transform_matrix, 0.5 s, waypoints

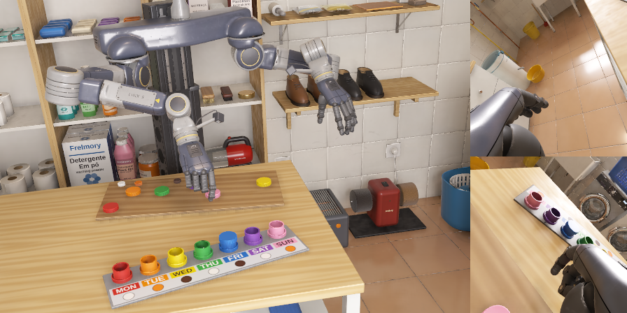R 525 -179 49, 1 0 -100, 100 -9 1, 40, tips 15 9 117, 15 85 117, 6 44 74, -10 40 66, -21 39 60. L 463 279 113, 0 0 -100, -100 1 0, 96, tips 15 12 123, 21 -106 124, 4 -106 125, -13 -107 122, -28 -104 102. Base. Camera 1666 -649 691, -82 41 -40, 47 88 -7
right matrix: 0.086 0.996 0.008 0.525 0.996 -0.086 -0.001 -0.179 0.000 0.008 -1.000 0.049; gripper: 0.040; thumb: 0.015 0.009 0.117; index: 0.015 0.085 0.117; middle: 0.006 0.044 0.074; ring: -0.010 0.040 0.066; little: -0.021 0.039 0.060
left matrix: -0.006 -1.000 -0.004 0.463 -1.000 0.006 0.002 0.279 -0.002 0.004 -1.000 0.113; gripper: 0.096; thumb: 0.015 0.012 0.123; index: 0.021 -0.106 0.124; middle: 0.004 -0.106 0.125; ring: -0.013 -0.107 0.122; little: -0.028 -0.104 0.102
base: 0.000 0.000 0.000

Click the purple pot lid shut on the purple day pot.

right matrix: 0.166 0.986 0.000 0.405 0.986 -0.166 0.002 -0.157 0.002 0.000 -1.000 0.042; thumb: 0.015 0.009 0.116; ring: -0.010 0.040 0.065
left matrix: -0.005 -1.000 -0.003 0.463 -1.000 0.005 0.002 0.279 -0.002 0.003 -1.000 0.112
